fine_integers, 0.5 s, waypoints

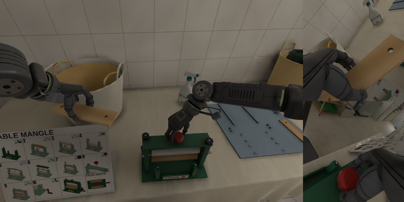R 454 -132 220, 0 -1 -100, -38 93 -1, 44, tips 12 10 105, 20 67 105, 5 67 105, -8 34 54, -18 33 49. L 450 180 382, -1 -1 -100, -93 36 0, 47, tips 13 -10 104, 20 -70 105, 5 -70 105, -8 -36 47, -18 -35 43. Base. Camera 139 -6 663, 77 -6 -63, -7 -100 0
45392,-13171,22001,6006,-30820,115,4450,1215,979,10470,2030,6702,10533,508,6675,10517,-819,3401,5439,-1806,3271,4902,45032,18032,38226,17684,-25823,46,4694,1279,-1047,10439,1973,-6999,10517,518,-7004,10539,-810,-3568,4716,-1833,-3522,4257,0,0,0

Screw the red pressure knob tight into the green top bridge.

45271,-13226,22003,-10400,-29571,139,2883,1339,2467,10280,1928,5918,10439,509,5905,10304,-817,3400,5123,-1746,3294,4574,45009,18017,38255,17693,-25829,38,3207,1363,-2942,10143,1891,-6115,10429,537,-6097,10333,-824,-3502,4695,-1807,-3524,4249,5,-8,0
